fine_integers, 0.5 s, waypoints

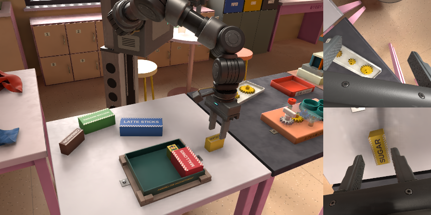R 563 -517 76, 0 -1 -100, -78 63 0, 45. L 312 -54 290, 0 0 -100, 0 100 0, 110. Camera 658 -1207 575, -33 78 -53, 91 40 3
56314,-51742,7603,13478,-28300,84,4484,31247,-5379,29021,8,-31412,-21,11000

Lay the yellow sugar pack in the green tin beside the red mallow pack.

56731,-50418,7021,13649,-28299,-16,4484,31232,-5376,29025,26,-31412,-16,11000
